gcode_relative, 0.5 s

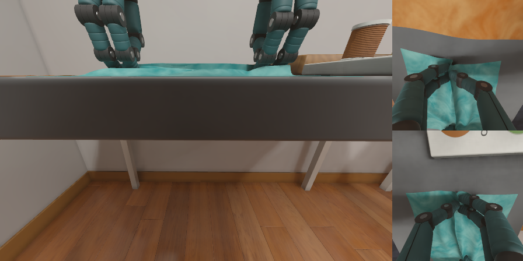R 388 -101 15, 0 0 -100, -100 0 0, 0, tips 0 -5 142, 12 10 144, -12 6 145. L 393 97 16, 0 0 -100, 100 0 0, 0, tips 0 -7 141, 12 -23 145, -12 -21 145. Base. Head 0 23. Camera 176 0 1, 92 0 -39, 0 -100 0

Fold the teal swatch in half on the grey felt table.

T1 G91 G1 X-1.3 Y0.0 Z21.7
T2 G91 G1 X-1.4 Y0.1 Z21.6
T2 M100 (index) 0.0 1.6 -0.4
